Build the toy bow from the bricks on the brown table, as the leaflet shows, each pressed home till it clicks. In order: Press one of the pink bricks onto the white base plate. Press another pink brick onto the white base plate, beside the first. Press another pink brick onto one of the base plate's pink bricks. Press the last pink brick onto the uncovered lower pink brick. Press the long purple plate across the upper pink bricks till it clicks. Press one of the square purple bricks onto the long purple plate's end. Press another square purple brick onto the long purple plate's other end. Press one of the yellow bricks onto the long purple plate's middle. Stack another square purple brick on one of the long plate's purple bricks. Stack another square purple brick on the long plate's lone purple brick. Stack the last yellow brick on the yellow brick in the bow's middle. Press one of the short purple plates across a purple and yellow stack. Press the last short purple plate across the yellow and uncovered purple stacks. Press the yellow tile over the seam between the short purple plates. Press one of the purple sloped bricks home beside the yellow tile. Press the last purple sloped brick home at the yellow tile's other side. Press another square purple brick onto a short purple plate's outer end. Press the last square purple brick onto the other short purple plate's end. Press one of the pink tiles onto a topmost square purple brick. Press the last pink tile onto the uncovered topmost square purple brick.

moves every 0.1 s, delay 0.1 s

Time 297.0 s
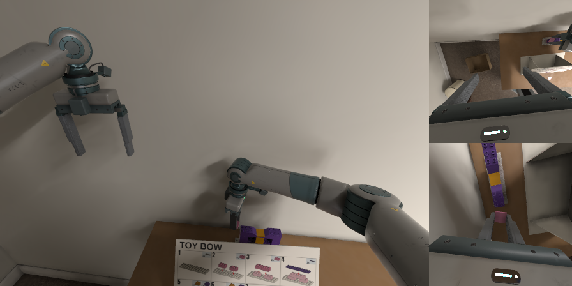C531 R524671376499600501463501407031e591595326 L425579363500600500600500498128e369548310

R583500489499482499500
R580506490499484499500
R569509491499487499500
R554510493500490500500
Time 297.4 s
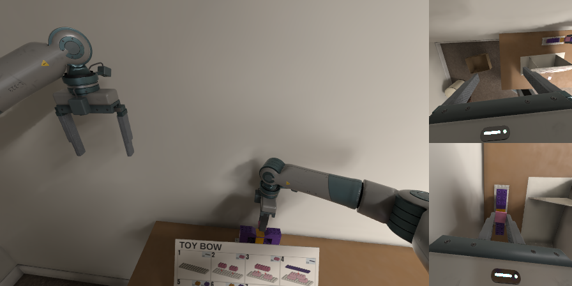C531 R550671373499600500482500402031e612591318 L425579363500600500600500498128e369548310

R536509495500493500500
R520509497
R508507499
R502505499500500499500
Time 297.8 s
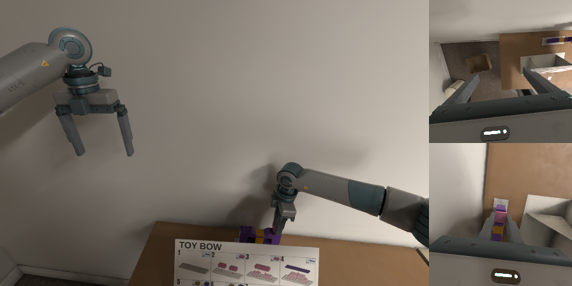C531 R562674371499600500490500400031e621591312 L425579363500600500600500498128e369548310

hold
hold
hold
hold
hold
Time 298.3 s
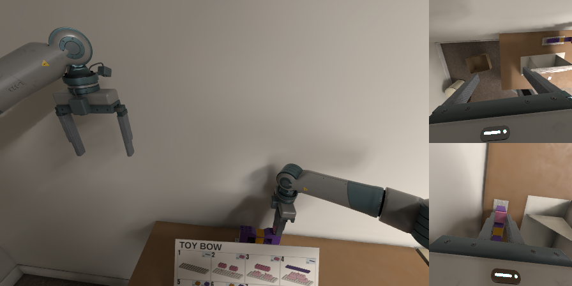C531 R562675371500600500490500400031e621592311 L425579363500600500600500498128e369548310

hold
R500500500
hold
R500501500
R500502499
R500507499
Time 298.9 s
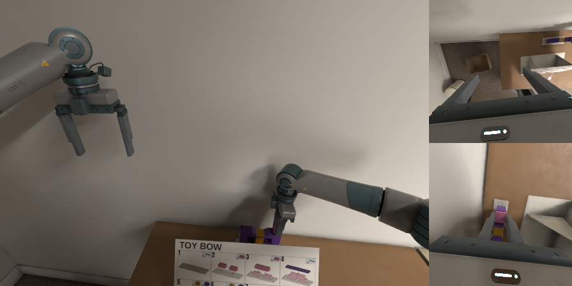C531 R562675372500600500490500401031e621592312 L425579363500600500600500498128e369548310

R501511498
R501510499
hold
R501504498
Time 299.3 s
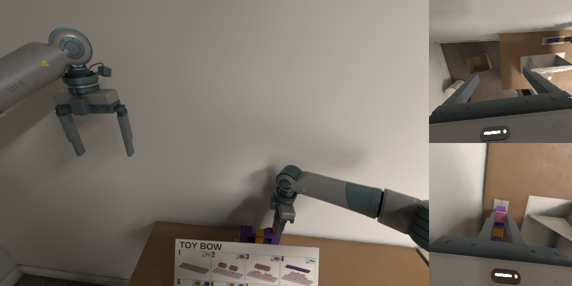C531 R562677372500600500490500400031e620593312 L425579364500600500600500498128e369548311

R500501498
hold
R500500498
hold
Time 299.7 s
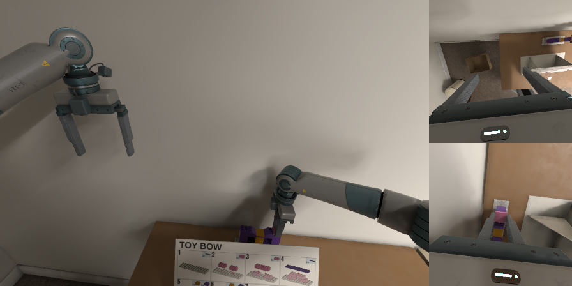C531 R562677372500600500490500400031e620593312 L425579364500600500600500498128e369548310

hold
R501500498500500500517
hold
R500500499
hold
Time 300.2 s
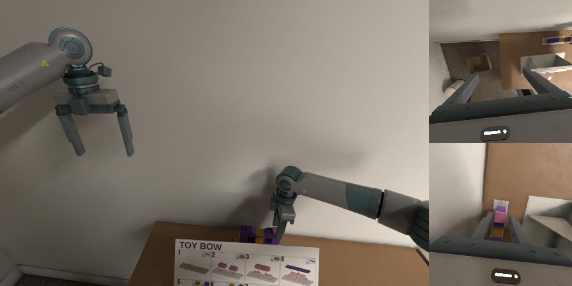C531 R562677372500600500490500400048e621593311 L425579363500600500600500498128e369548310

R500493499
R500482499
R507474495500499501500
R520472486500498502500
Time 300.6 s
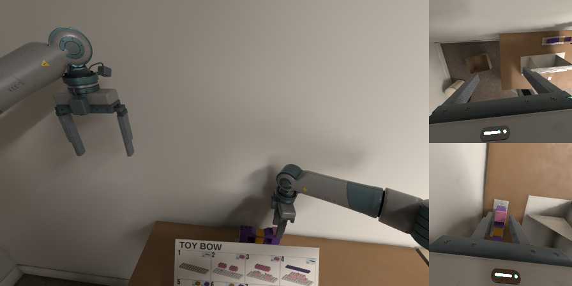C531 R562675372500600500490500400048e621592311 L425579363500600500600500498128e369548310

R535476475500496502500
R546480463500495502500
R551486451500495502500
R552491441500495503500
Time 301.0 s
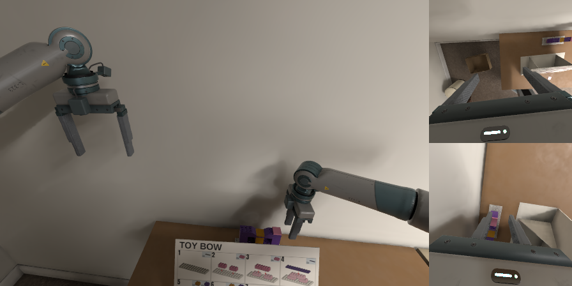C531 R573667363498600501495501400048e631587304 L425579363500600500600500498128e369548310

R546496431
R537500424
R526505417
R515509414e531493444
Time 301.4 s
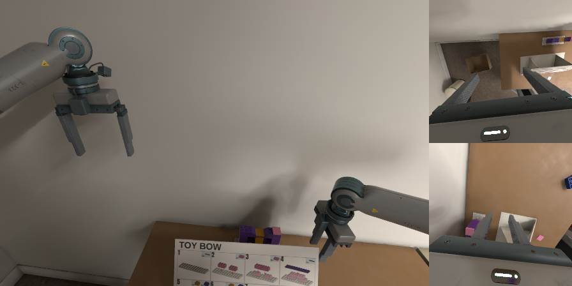C531 R587666341496600501498501400048e649584284 L425579363500600500600500498128e369548310

R503514412499501500500e524495451
R491519414499502499500e516500463
R479524420499503499500
R468529428499503499500
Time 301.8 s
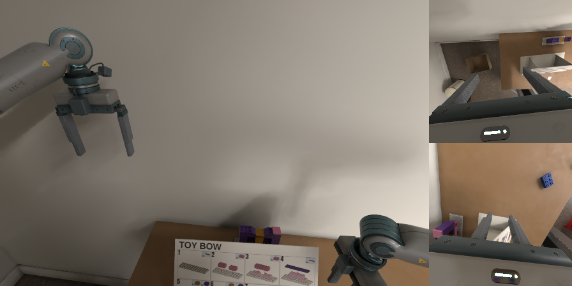C531 R588671313497600501497501400048e658582267 L425579364500600500600500498128e369548311

R456534439499503499500
R446538451499503499500
R437539461499503499500
R431538468499503499500e451565544
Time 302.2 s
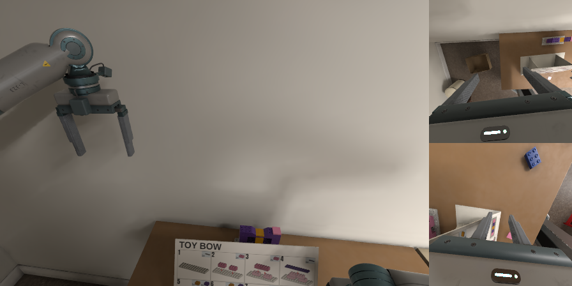C531 R574683294498600501493501400048e655592267 L425579364500600500600500498128e369549311

R430534473500503499500e444565542
R432529476e441561537
R441522480500502500500
R454515485
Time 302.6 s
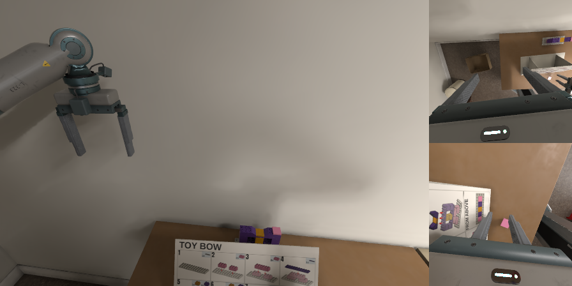C531 R551694285499600500490500400048e638614281 L425579364500600500600500498128e369548311

R469509490500501500500
hold
hold
hold
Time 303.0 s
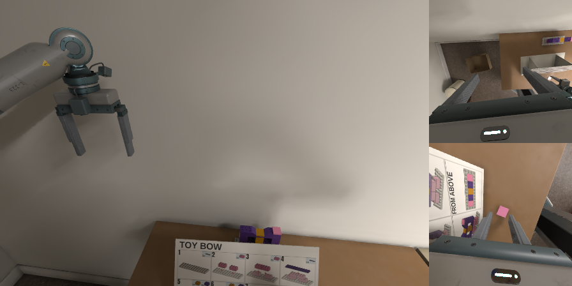C531 R542697282500600500489500401048e626625286 L425579364500600500600500498128e369548311

hold
R503503495500514500500
R506508492500525500500
R507515492500525500500
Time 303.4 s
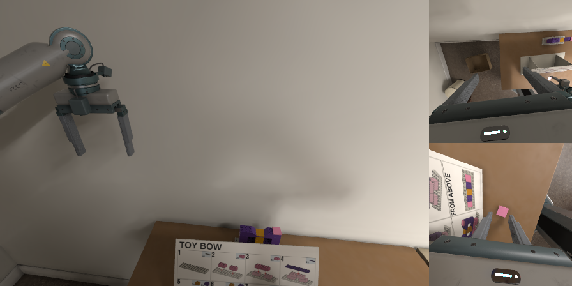C531 R542698282499600500482500402048e626625285 L425579364500600500600500498128e369548311

R505520495
R502520498
R500516499
R500509500
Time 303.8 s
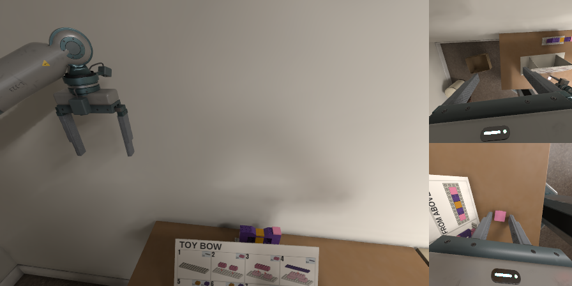C531 R543704280500600500465500406048e628629279 L425579364500600500600500498128e369548311

R500504499
hold
hold
hold
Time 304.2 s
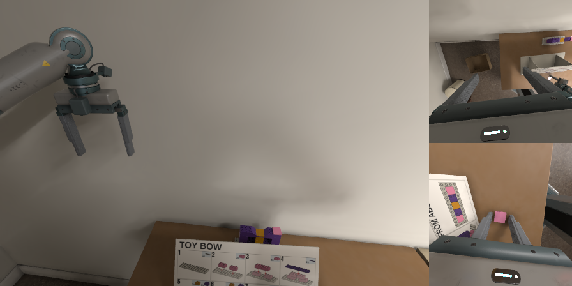C531 R543706280500600500465500406048e627630278 L425579364500600500600500498128e369548311

hold
R500500499500500500460
R500500499500500500460
R500500499500500500460
R500499499500500500490
R500492500500500500490
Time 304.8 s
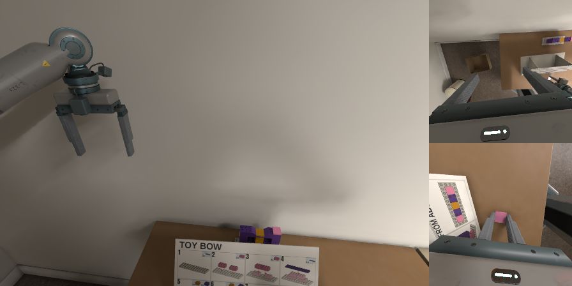C531 R543706280500600500465500406031e627630278 L425579364500600500600500498128e369548311

R500480500501500500490
R499465506e499487517
R496452516500499499500e494482529
R492441528499498498500e487476542
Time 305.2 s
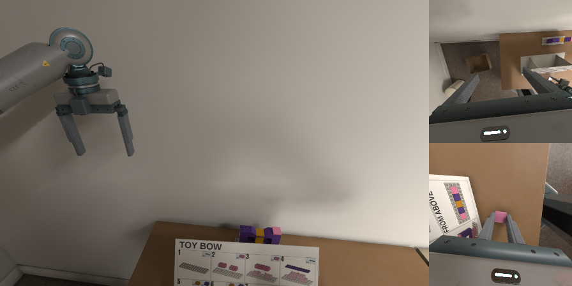C531 R543701281499600501465500406031e628628280 L425579364500600500600500498128e369548311

R489433538498497497500e481470550
R488426545499496497500e478462555
R487419549499495497500
R488415551499495498500
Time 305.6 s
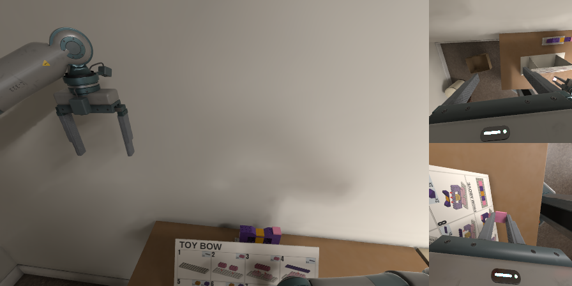C531 R540680292501600500468500405031e623619294 L425579364500600500600500498128e369548311

R489414552499494498500
R490417554500494499500
R490422556500494499500
R491432560500494500500e489438529
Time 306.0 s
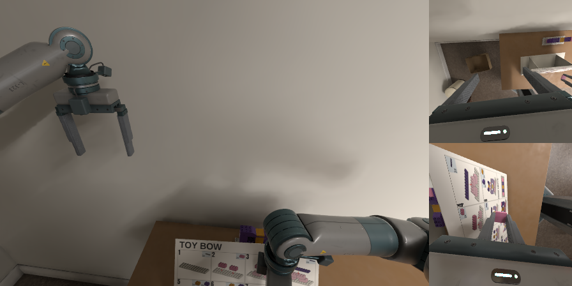C531 R536652309504600499474500403031e617601311 L425579364500600500600500498128e369548310

R492444564500494501500e494426524
R493462568501494501500e495425519
R494482572501495502500e494448513
R495505572501495502500e487481510
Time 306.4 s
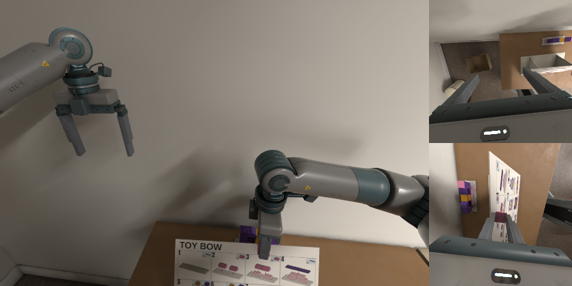C531 R533633330504600499481499402031e614579320 L425579363500600500600500498128e369548310

R495528571501496502500e484506508
R496549566502496502500
R497566561502496502500
R497575553502496502500
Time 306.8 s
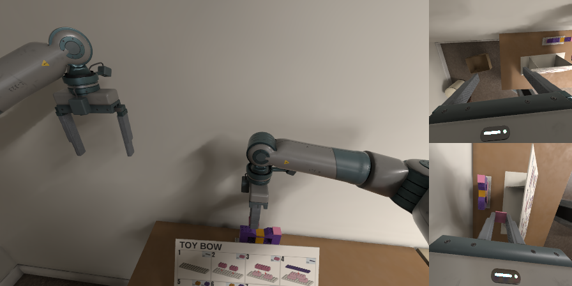C531 R531639354502600498486498401031e609575323 L425579363500600500600500498128e369548310

R498578545502497502500
R499570535
R499557526503498501500
R500542516
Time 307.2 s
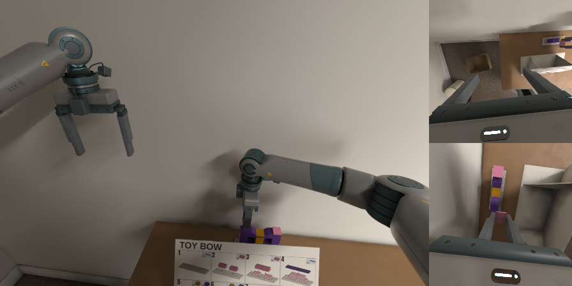C531 R530662370500600498489498401031e601587324 L425579363500600500600500498128e369548310

R500528507
R501517501
hold
hold
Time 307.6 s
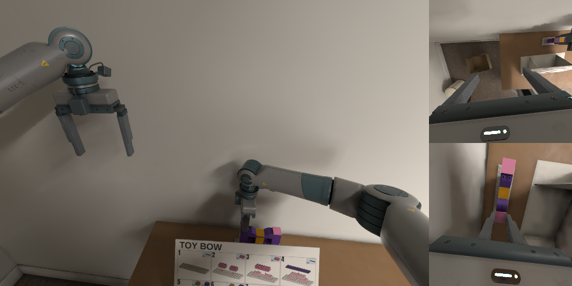C531 R530674375500600501491500400031e598593324 L425579363500600500600500498128e369548310

hold
hold
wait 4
R501500499
R501502499
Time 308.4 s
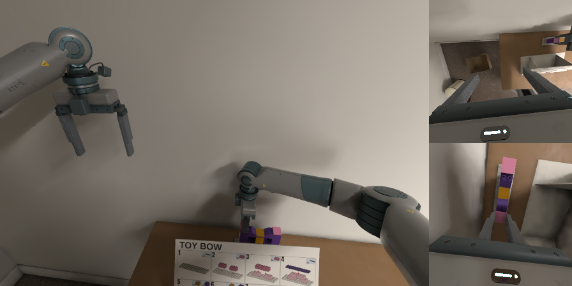C531 R530675375500600501491501400031e598594324 L425579363500600500600500498128e369548310

hold
R501503498
R501507498
R501511498
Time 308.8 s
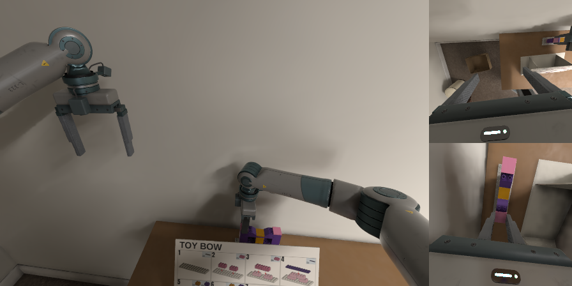C531 R530676375500600501491501400031e598594324 L425579363500600500600500498128e369548310

R501510499
hold
R501507499
R501504499
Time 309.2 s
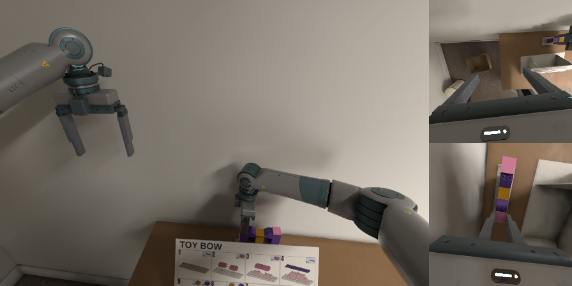C531 R530676376500600501491501400031e597595325 L425579364500600500600500498128e369549311

hold
R501504499500500501500
hold
hold
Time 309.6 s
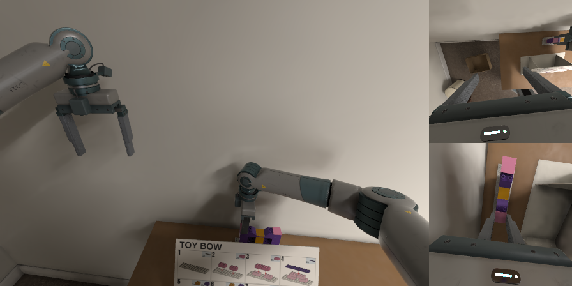C531 R530676375500600500491500400031e597594324 L425579364500600500600500498128e369548311

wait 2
R501502499
R501501499
R501500499500500500500
R502500500
hold
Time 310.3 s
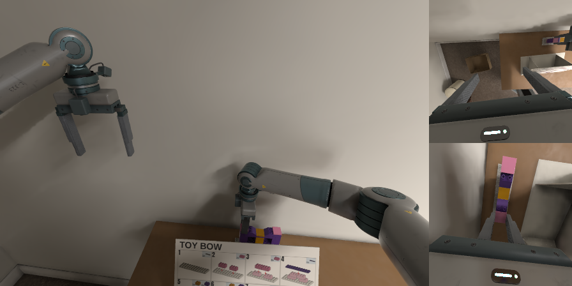C531 R530676375500600500491500400031e597594324 L425579364500600500600500498128e369548310

R502501499
R501505499
R501510498
R501511498
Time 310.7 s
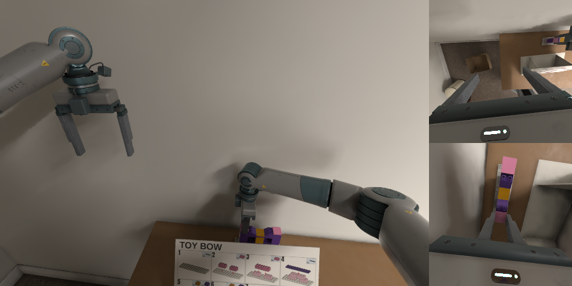C531 R530676375500600500491500400031e597594324 L425579363500600500600500498128e369548310

R501509498
R501504499
R501501499
hold
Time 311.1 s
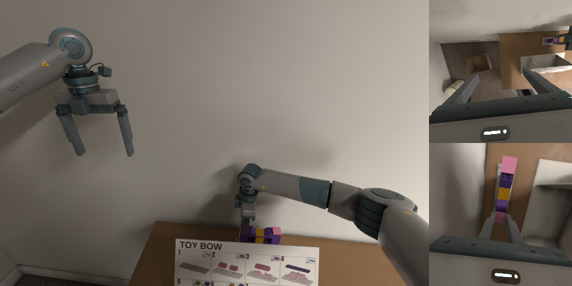C531 R530677375500600500491500400031e597595324 L425579364500600500600500498128e369548311

hold
hold
R501501498500500500529
hold
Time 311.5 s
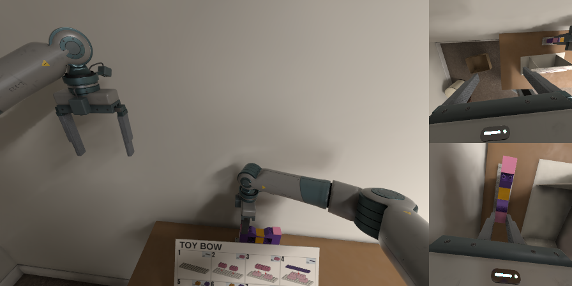C531 R530677375500600500491500400031e597595324 L425579363500600500600500498128e369548310

hold
hold
R500496499
R500487499
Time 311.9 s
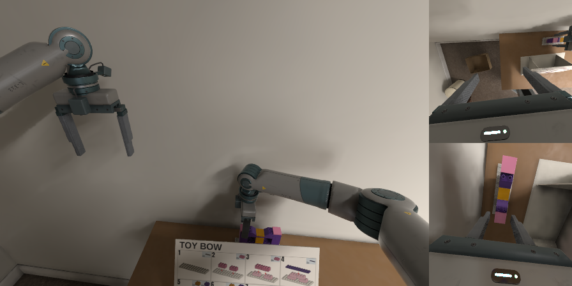C531 R530678375500600500491500400060e597595323 L425579363500600500600500498128e369548310

R502475498
R511463488
R522456476
R533453465
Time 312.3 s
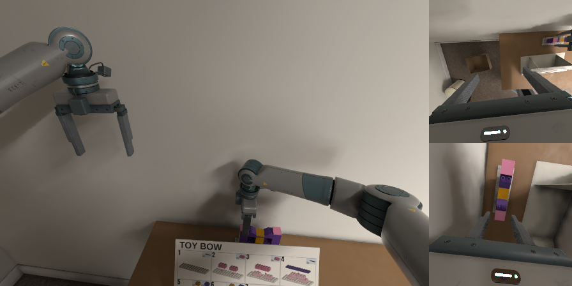C531 R531671374500600500491500400060e599592323 L425579363500600500600500498128e369548310

R537453460
R534461462
R527470469
R517482480
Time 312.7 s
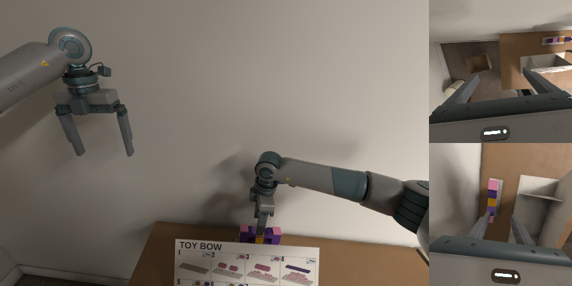C531 R541657363500600501491501400060e614584318 L425579363500600500600500498128e369548310

R509490490
hold
hold
hold
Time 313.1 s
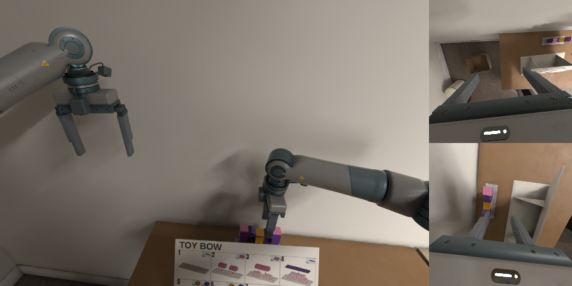C531 R545652358500600500491500400060e620582315 L425579363500600500600500498128e369548310

hold
hold
hold
hold
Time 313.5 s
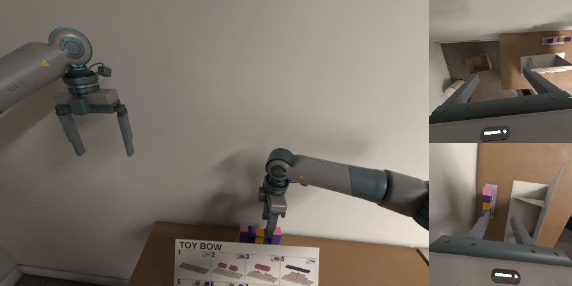C531 R546652358500600500491500400060e620582315 L425579363500600500600500498128e369548310

hold
hold
hold
hold
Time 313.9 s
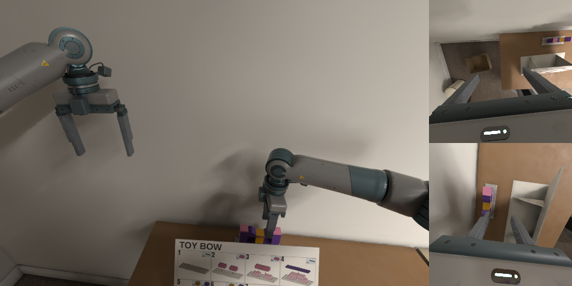C531 R546652358500600500491500400060e620582315 L425579363500600500600500498128e369548310

done
